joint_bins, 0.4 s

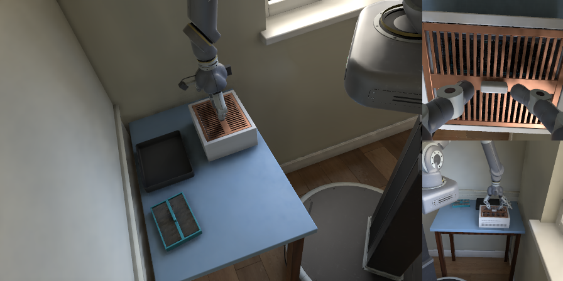R joints -16 54 -18 111 35 26 8, 542 2 122, -1 0 -100, 65 -76 -1, 44, tips 0 -35 176, 30 125 157, 0 32 178, -30 125 157. Torso joints 949. Base. Camera 151 670 806, 38 -57 -73, -90 -39 -17

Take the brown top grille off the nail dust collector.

132 133 131 125 131 124 126 73 128 128 128 128 128 128 128 128 128 128 128 128 128 128 128 128
